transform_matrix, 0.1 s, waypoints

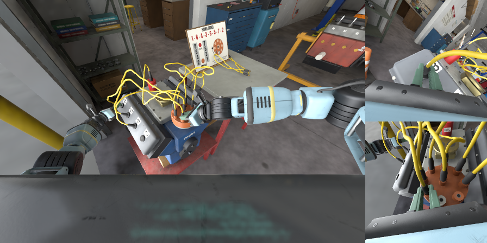R 497 -6 968, 41 63 -66, 83 -55 0, 15. L 690 420 859, 93 -33 -14, -23 -85 48, 14. Base. Head 0 52. Camera 114 1 1415, 62 0 -79, 0 -100 0
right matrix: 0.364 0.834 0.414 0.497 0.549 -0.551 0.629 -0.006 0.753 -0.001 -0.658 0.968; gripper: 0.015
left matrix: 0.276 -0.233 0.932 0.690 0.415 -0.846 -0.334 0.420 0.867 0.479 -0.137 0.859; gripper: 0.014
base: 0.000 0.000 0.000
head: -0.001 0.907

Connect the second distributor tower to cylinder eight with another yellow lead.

right matrix: 0.368 0.833 0.414 0.497 0.553 -0.554 0.623 -0.008 0.748 0.000 -0.664 0.970; gripper: 0.008
left matrix: 0.286 -0.230 0.930 0.690 0.405 -0.851 -0.335 0.419 0.868 0.473 -0.150 0.861; gripper: 0.001
base: 0.000 0.000 0.001
head: 0.006 0.910
